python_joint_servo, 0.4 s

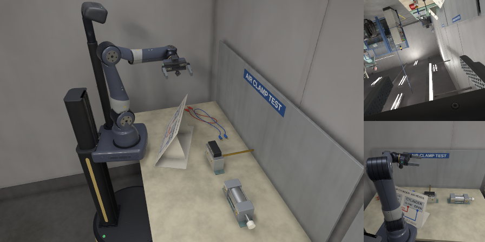R joints -28 3 94 -81 107 -81, 383 -67 565, 16 -98 -12, 99 16 0, 110. Torso joints 592. Base. Camera 339 -1237 1119, 4 82 -58, 100 -6 -3
arm.servo_j([-0.483, 0.054, 1.636, -1.407, 1.870, -1.405])
arm.gripper.move(0.110)
torso.move(0.592)
base.move(0.000, 0.000, 0.000)

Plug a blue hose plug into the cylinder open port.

arm.servo_j([-0.484, 0.055, 1.635, -1.407, 1.870, -1.405])
base.move(0.010, 0.007, 0.000)
